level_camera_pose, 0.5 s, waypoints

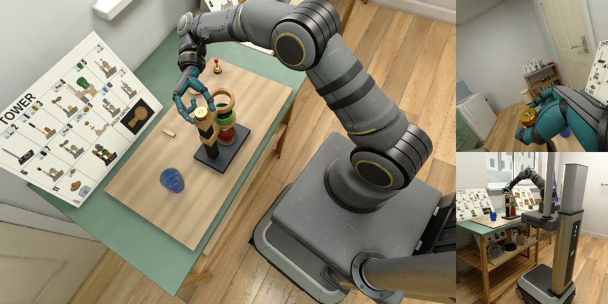R -96 471 327, 55 34 -76, -81 0 -59, 27, tips 13 12 104, 13 66 105, 5 37 63. Base. Camera 1486, -7 90 43, 100 8 0
R476618332555534424419500441027t500500500i500500500m500500500 B500500500

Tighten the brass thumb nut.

R476618331555534424419500441019t500506500i500495500
